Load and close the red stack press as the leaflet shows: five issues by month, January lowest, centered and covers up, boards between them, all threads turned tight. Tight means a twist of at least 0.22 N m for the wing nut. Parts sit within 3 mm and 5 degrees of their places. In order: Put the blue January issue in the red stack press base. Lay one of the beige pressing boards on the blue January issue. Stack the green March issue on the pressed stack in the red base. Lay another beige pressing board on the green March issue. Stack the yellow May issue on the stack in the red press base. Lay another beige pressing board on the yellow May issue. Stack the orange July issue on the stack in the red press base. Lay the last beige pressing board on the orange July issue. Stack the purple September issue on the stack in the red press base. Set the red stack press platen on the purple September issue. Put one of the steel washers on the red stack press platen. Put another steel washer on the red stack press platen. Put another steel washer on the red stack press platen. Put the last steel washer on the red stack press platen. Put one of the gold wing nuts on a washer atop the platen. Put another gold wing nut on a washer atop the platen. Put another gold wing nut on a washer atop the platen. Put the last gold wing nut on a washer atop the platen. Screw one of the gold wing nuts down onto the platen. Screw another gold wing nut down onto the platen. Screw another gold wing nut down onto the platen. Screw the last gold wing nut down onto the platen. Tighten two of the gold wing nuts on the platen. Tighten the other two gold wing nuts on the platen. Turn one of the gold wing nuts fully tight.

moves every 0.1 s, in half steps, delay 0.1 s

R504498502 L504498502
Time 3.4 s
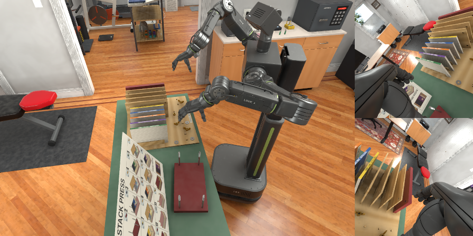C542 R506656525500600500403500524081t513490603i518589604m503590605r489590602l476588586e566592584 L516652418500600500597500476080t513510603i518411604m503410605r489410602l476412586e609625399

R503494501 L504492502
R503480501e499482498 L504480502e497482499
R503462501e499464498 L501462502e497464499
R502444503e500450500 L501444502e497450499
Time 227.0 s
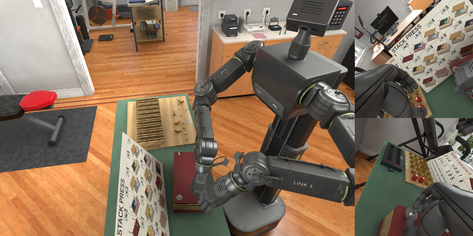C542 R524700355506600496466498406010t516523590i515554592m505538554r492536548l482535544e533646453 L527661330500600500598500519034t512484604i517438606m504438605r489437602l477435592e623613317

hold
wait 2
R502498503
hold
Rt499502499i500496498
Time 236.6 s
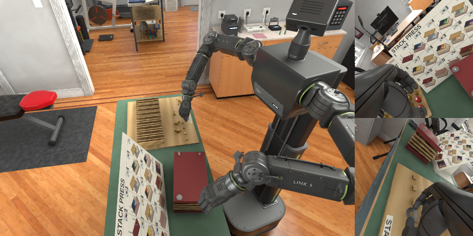C542 R512717487500600500475500403010t515523591i515554592m505538554r491535548l482535544e552629557 L527661331500600500598500519034t512484604i517438606m504438605r489437602l477435592e623613317

R491414434
R488400412499496498500
R487396396
R486398387499496498500
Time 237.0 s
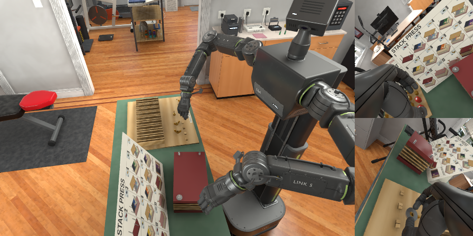C542 R510703475501600500476500403010t515523591i515554592m505538554r491535548l482535544e550628556 L527661331500600500598500519034t512484604i517438606m504438605r489437602l477435592e623613317

R485406381499496498500
R485422374499496498500e422510424
R483440368499496498500
R482464359499496498500
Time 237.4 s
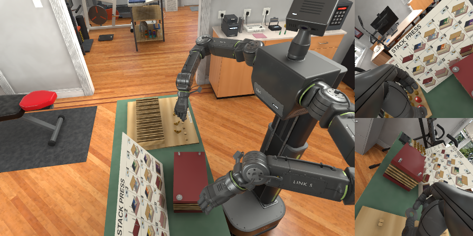C542 R507688454502600500478500402010t515523591i515554592m505538554r491535548l482535544e539630547 L527661331500600500598500519034t512484604i517438606m504438605r489437602l477435592e623613317

R483482353499496498500i501494497r500501500
R484494351497496499500
R483500353497496499500
R486514373497496499500e459520379
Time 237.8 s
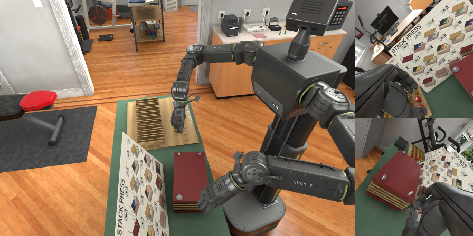C542 R503685429504600499481500402010t515523591i515553592m505538554r491536548l482535544e526633527 L527661331500600500598500519034t512484604i517438606m504438605r489437602l477435592e623613317

R490526397
R492540429498498501500
R494546451497498502500
R497544473
